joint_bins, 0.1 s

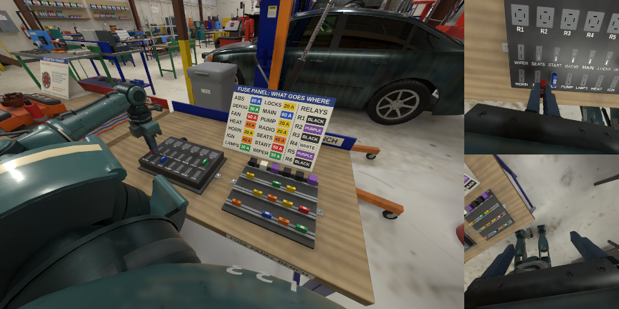R joints 153 35 -120 86 -42 105 -136, 393 -200 440, 0 0 -100, 0 -100 0, 110. L joints 115 114 -105 99 82 -99 -5, 238 611 111, -1 0 -100, 16 -99 0, 8. Torso joints 350. Base. Head 43 40. Camera 92 58 487, 56 52 -64, 68 -73 0

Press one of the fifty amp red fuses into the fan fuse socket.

128 128 128 128 128 128 128 255 127 128 125 127 127 132 136 0 128 128 128 128 128 128
